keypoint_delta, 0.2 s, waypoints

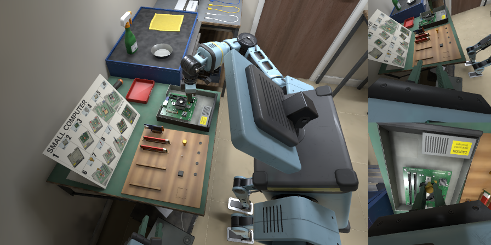R 30 804 737, -1 100 -1, 6 0 -100, 19. L -90 664 114, 1 58 81, 82 46 -34, 36. Base. Camera 911, 0 81 59, 100 0 0

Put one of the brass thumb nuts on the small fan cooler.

R500512502501500483499500521 L500500500 B500500500
